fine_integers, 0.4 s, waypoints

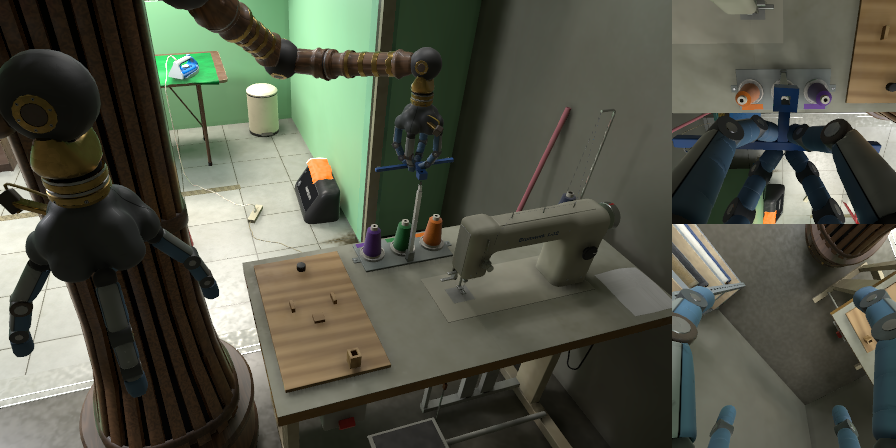R 678 -3 553, 0 0 -100, 0 100 0, 195, tips 0 -110 179, 109 0 179, 0 109 179, -109 0 179. L 180 802 326, 6 -2 -100, 58 -82 4, 13, tips 0 16 178, 20 0 177, -1 -17 176, -18 -2 177. Base. Camera 1165 37 1010, -71 37 -60, 45 89 3
67807,-299,55307,-7,-31399,27,19540,0,-10957,17893,10937,2,17900,0,10938,17899,-10937,2,17900,17998,80210,32563,29628,9427,761,1322,0,1625,17841,2001,-15,17729,-117,-1657,17582,-1768,-195,17659,0,0,0

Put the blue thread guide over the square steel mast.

67830,-201,55291,-4,-31407,20,19540,0,-10955,17894,10935,2,17900,0,10935,17901,-10935,2,17900,17918,80081,31397,29137,10372,335,0,0,-571,16445,-896,81,15739,970,-452,16879,55,1279,16533,1,-5,-1
